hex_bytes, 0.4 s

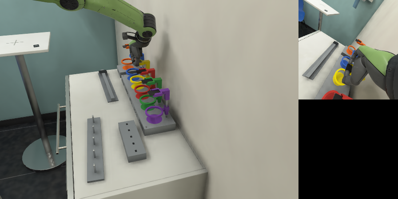R -66 456 993, -6 100 -2, -28 0 96, 15, tips 18 25 107, 17 66 109, 7 44 67, -10 42 59. Base. Camera 602, 0 54 84, 100 0 0

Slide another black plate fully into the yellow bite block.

800800800800800800C8080B7988157EE8868168008008138007FD80D800800800
